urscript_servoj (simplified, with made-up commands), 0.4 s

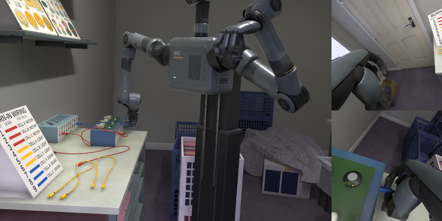R joints 33 110 -123 105 -149 28 24, 10 -631 849, 28 -12 -95, -77 -62 -15, 0, tips 16 38 106, 25 58 108, 6 44 68, -13 40 60. L joints -7 57 57 136 81 -99 13, 392 440 1299, 20 -2 -98, -97 11 -20, 10, tips 18 -28 107, 26 -65 109, 6 -44 75, -13 -40 67. Torso joints 770. Base. Camera 1229 1117 1307, -65 -74 -16, -75 66 4
right: servoj([0.5809, 1.9264, -2.1397, 1.8367, -2.6007, 0.4962, 0.4264])
right: rq_move(255)
right: set_thumb([0.016, 0.038, 0.106])
right: set_index([0.025, 0.058, 0.108])
right: set_middle([0.006, 0.044, 0.068])
right: set_ring([-0.013, 0.040, 0.060])
left: servoj([-0.1288, 0.9930, 0.9866, 2.3755, 1.4168, -1.7231, 0.2219])
left: rq_move(228)
left: set_thumb([0.018, -0.028, 0.107])
left: set_index([0.026, -0.065, 0.109])
left: set_middle([0.006, -0.044, 0.075])
left: set_ring([-0.013, -0.040, 0.067])
set_torso([0.770])
set_base([0.000, 0.000, 0.0000])

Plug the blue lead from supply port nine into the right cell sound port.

right: servoj([0.5898, 1.9395, -2.1296, 1.8427, -2.5694, 0.5029, 0.3846])
right: rq_move(254)
right: set_thumb([0.021, 0.055, 0.096])
right: set_index([0.024, 0.040, 0.097])
right: set_middle([0.006, 0.044, 0.066])
right: set_ring([-0.013, 0.041, 0.058])
left: servoj([-0.1286, 0.9943, 0.9825, 2.3719, 1.4146, -1.7204, 0.2205])
left: set_thumb([0.017, -0.028, 0.107])
left: set_index([0.025, -0.065, 0.108])
left: set_middle([0.006, -0.044, 0.074])
left: set_ring([-0.013, -0.040, 0.066])
set_base([0.000, 0.000, -0.0002])
